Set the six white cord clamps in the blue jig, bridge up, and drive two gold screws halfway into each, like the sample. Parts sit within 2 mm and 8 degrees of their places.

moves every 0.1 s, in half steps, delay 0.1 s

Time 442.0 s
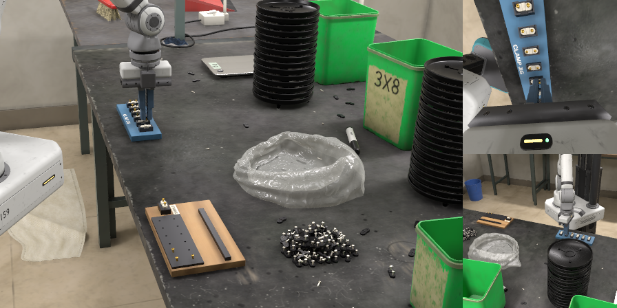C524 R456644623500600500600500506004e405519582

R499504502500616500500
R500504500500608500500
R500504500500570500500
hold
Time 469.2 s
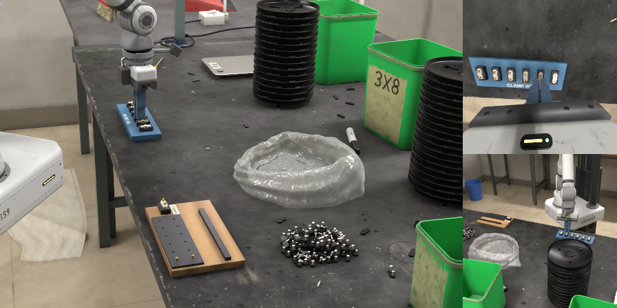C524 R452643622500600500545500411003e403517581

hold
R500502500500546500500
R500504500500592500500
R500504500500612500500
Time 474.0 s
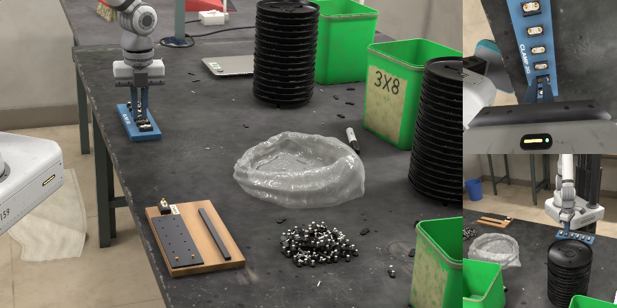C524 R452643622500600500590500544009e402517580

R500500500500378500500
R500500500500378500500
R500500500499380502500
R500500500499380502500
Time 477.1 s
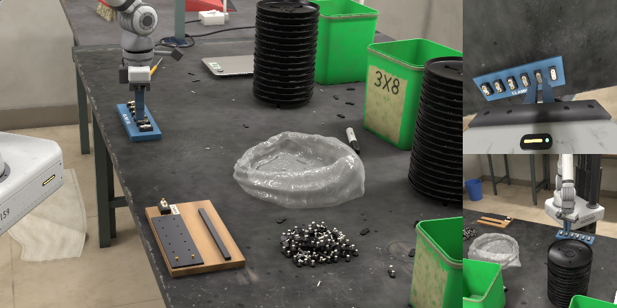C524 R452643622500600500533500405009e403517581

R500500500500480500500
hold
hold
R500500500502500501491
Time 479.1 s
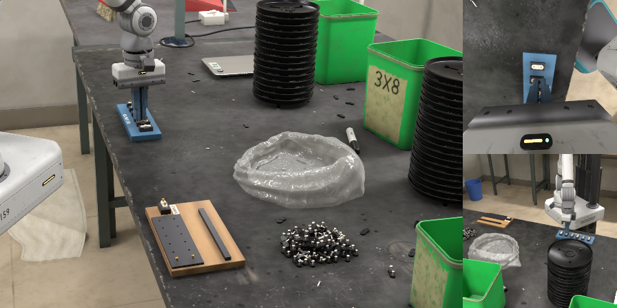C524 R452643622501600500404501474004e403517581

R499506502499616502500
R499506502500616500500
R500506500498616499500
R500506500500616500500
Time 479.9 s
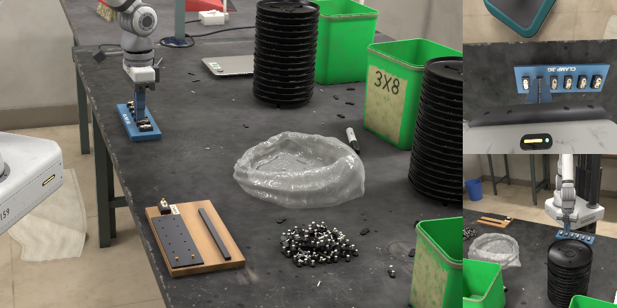C524 R452643622500600500483500599004e403518581

R502506501501616498500
R500506500501616498500
R500506500500616500500
R501506498500614500500
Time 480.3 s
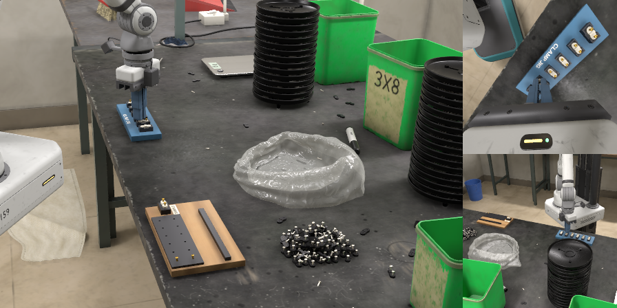C524 R452643622500600500562500578004e403518581

R501506498498614499500
R501506498498616499500
R501506498500616500500
R501506498500616500500
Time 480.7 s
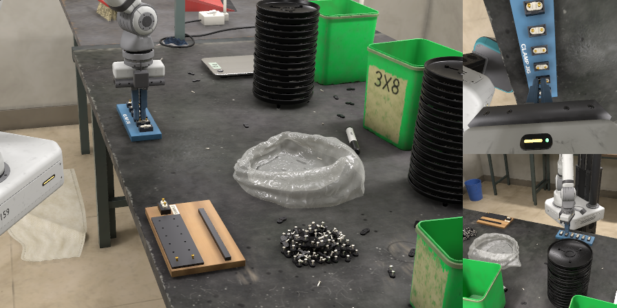C524 R452643622500600500600500507004e403518581

R500506500498616499500
R500506500498608499500
R498506499500568500500
R498506499500526500500
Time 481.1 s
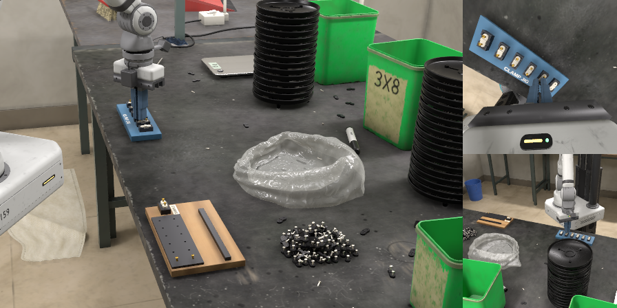C524 R452643622501600500581500441004e403518581

hold
R498506499499502502500
hold
hold
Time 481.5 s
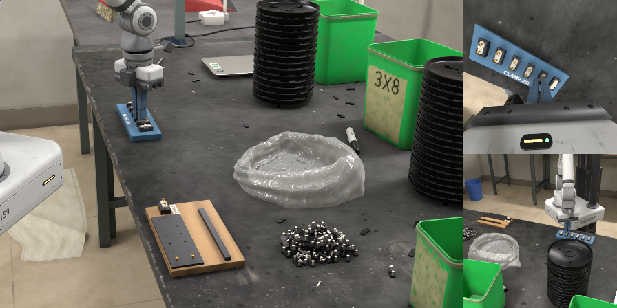C524 R452643622500600500579500439004e403518581

R498502499
R498500499
R498498499
R500498500500500500510
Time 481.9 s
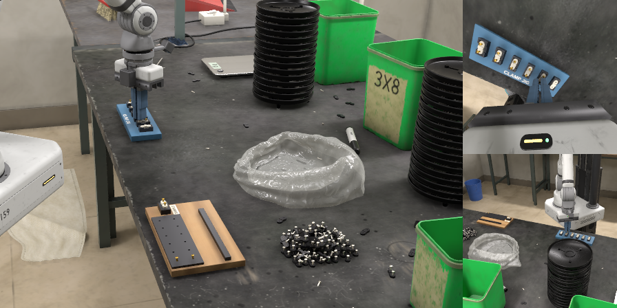C524 R452643622500600500579500439004e403517581

R500500500500500500506
hold
hold
hold
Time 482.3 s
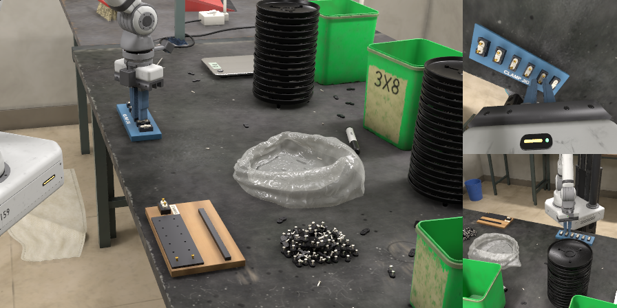C524 R452643622500600500579500439009e403517581

hold
R500500500500492500500
R500500500500450500500
R500500500500406500500
R500500500500382500500
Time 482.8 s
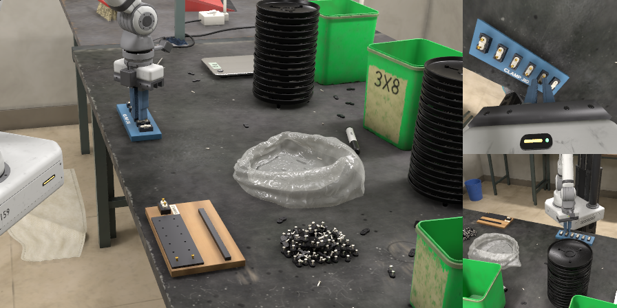C524 R452643622500600500591500459009e403517581

R500498500502378501500
R500498500502378501500
R501500498500378500500
R500500500500378500500
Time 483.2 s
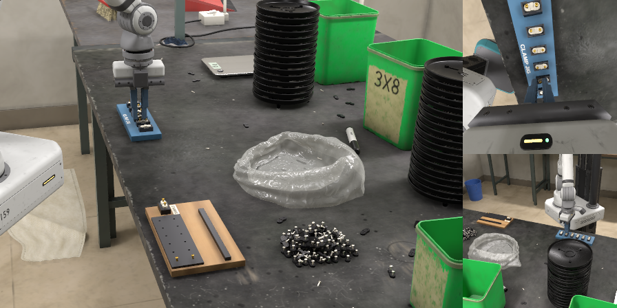C524 R452643622500600500589500545009e402517581

R500500500499378502500
R500500500500378500500
R500500500502386501500
R500500500500426500500
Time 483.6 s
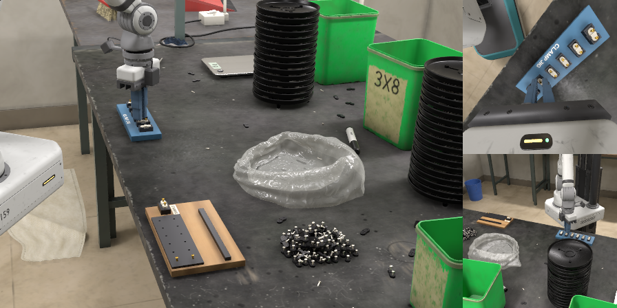C524 R452643622501600500521500598009e403517581

hold
R500500500500496500500
hold
hold
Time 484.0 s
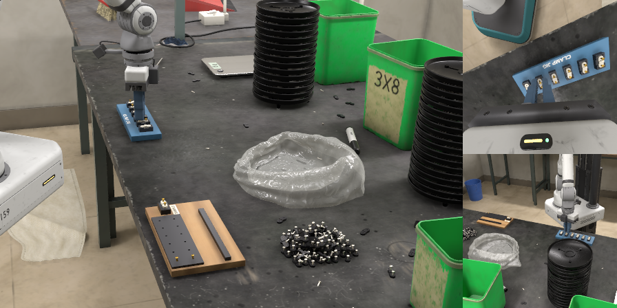C524 R452643622500600500499500600009e403517581

R500500500500452500500
R500500500500402500500
R500500500499380502500
R500500500499378502500
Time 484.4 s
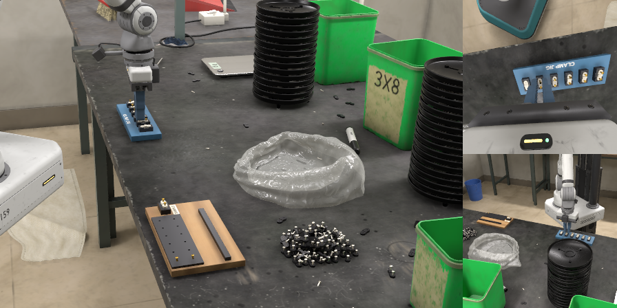C524 R452643622500600500456500590009e403517581

R500500500500376500500
R500500500502384501500
R500500500502416501500
R500502500500454500500
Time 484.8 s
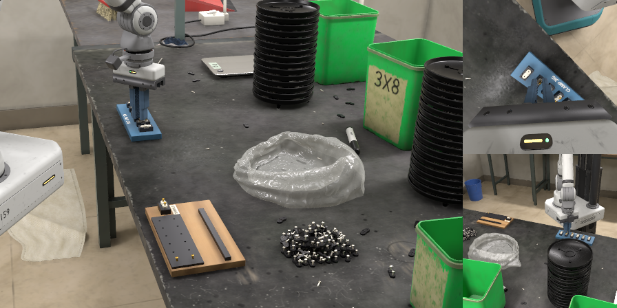C524 R452643622500600500403500526009e403518581

R500500500500480500500
hold
R500500500
hold
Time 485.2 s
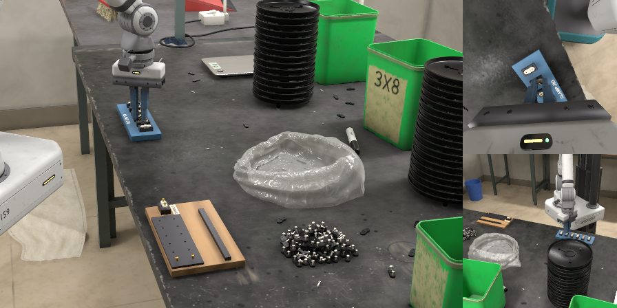C524 R452643622500600500401500512009e403518581

R500500500500494500500
R500500500500454500500
R500500500500412500500
R500500500500392500500
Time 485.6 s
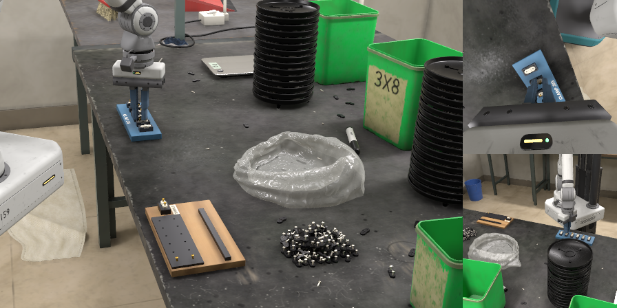C524 R452643622500600500400500490010e403518581

R500500500500388500500
R500500500500388500500
R500500500502386501500
R500498500502386501500
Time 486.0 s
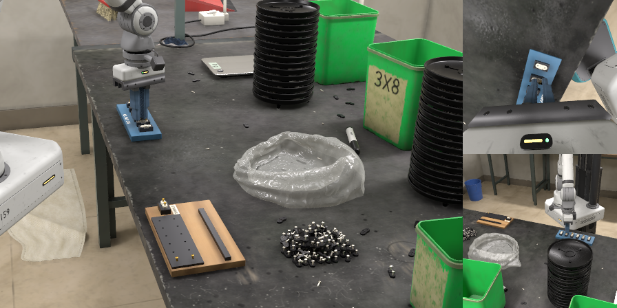C524 R452643622500600500439500421009e403518581

R500498500500388500500
R500500500500388500500
R500500500500392500500
R500500500500422500500
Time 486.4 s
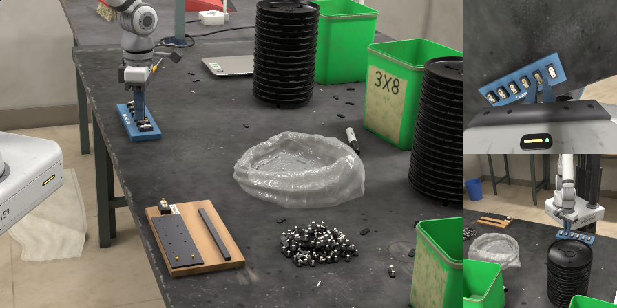C524 R452643622500600500517500401009e403518581

R498500499500456500497
R500500500502480501500
hold
R500498500500500500500
